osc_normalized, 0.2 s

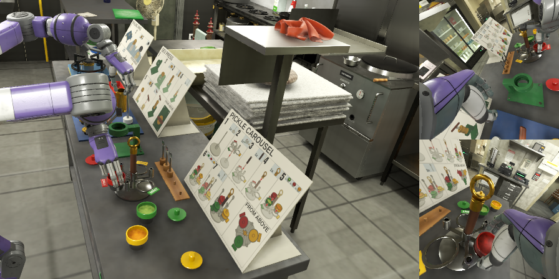R 436 -144 70, 20 -4 -98, -5 -100 3, 69, tips 15 5 125, 24 89 126, 6 89 125, -10 40 66. L 538 222 202, 0 0 -100, -66 75 -1, 33, tips 15 -23 124, 24 -70 125, 6 -70 125, -10 -40 66. Base. Camera 250 -1068 748, 42 77 -49, 90 -42 11

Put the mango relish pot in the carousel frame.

[-0.003, -0.026, 0.163, 0.000, 0.040, 0.069, -0.51, 0.000, 0.000, 0.000, 0.000, 0.000, 0.000, 0.000, 0.000, 0.000, 0.000, 0.000, 0.000, 0.000, 0.000, 0.000, 0.000, 0.000, 0.000, 0.32, 0.000, 0.000, 0.000, 0.000, 0.000, 0.000, 0.000, 0.000, 0.000, 0.000, 0.000, 0.000, 0.000, 0.000, 0.000]
